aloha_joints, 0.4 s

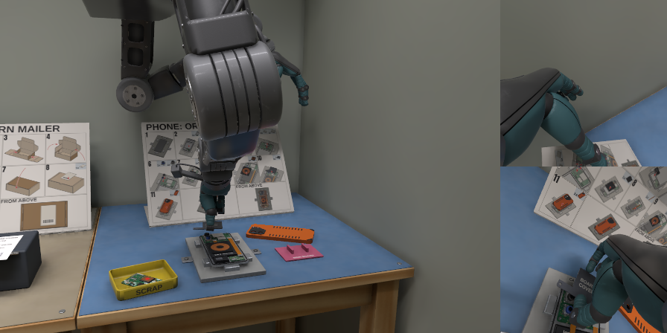R joints 10 26 -85 99 10 -37 4, 152 66 41, 0 0 -100, 19 98 0, 25, tips 16 19 107, 17 74 108, 6 44 63, -10 42 56. L joints -11 19 -8 139 6 -89 20, 402 220 329, 0 0 -100, -100 0 0, 96, tips 15 12 123, 21 -106 124, 4 -106 125, -13 -107 122. Torso joints 589. Base. Camera -23 -805 368, 30 93 -20, 95 -30 1
[-0.196, 0.331, -0.143, 2.435, 0.108, -1.549, 0.342, 1.00, 0.015, 0.012, 0.123, 0.021, -0.106, 0.124, 0.004, -0.106, 0.125, -0.013, -0.107, 0.122, 0.166, 0.458, -1.478, 1.724, 0.173, -0.645, 0.068, 0.26, 0.016, 0.019, 0.107, 0.017, 0.074, 0.108, 0.006, 0.044, 0.063, -0.010, 0.042, 0.056, 0.589, 0.000, 0.000, 0.000]

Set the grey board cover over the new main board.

[-0.196, 0.332, -0.142, 2.435, 0.109, -1.550, 0.341, 1.00, 0.015, 0.012, 0.123, 0.021, -0.106, 0.124, 0.004, -0.106, 0.125, -0.013, -0.107, 0.122, 0.360, 0.505, -1.626, 1.683, 0.469, -0.546, -0.151, 0.10, 0.017, 0.035, 0.102, 0.019, 0.058, 0.102, 0.006, 0.044, 0.063, -0.010, 0.043, 0.056, 0.589, 0.000, 0.000, 0.000]
